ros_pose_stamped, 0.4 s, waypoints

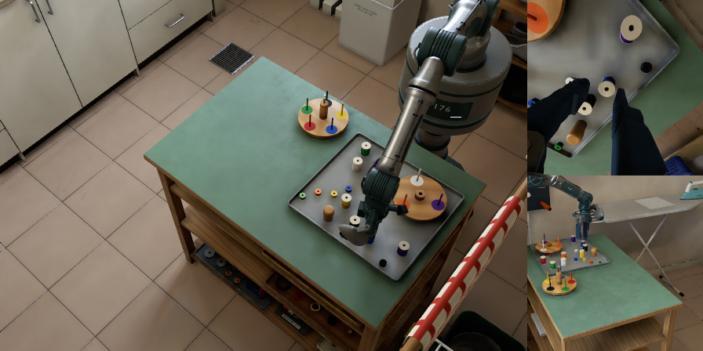R 721 -180 895, -2 0 -100, 100 -6 -2, 41. Base. Camera 1568 -210 2331, -55 -18 -81, -26 96 -4
pose: {position: {x: 0.7212, y: -0.1798, z: 0.8951}, orientation: {x: -0.728, y: -0.686, z: 0.007, w: 0.005}}
gripper: {position: 0.0412}
base: {forward: 0.0000, left: 0.0000, turn_left: 0.000}

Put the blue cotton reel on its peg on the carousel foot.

pose: {position: {x: 0.7219, y: -0.1799, z: 0.8837}, orientation: {x: -0.726, y: -0.688, z: 0.002, w: 0.002}}
base: {forward: 0.0001, left: 0.0000, turn_left: 0.000}
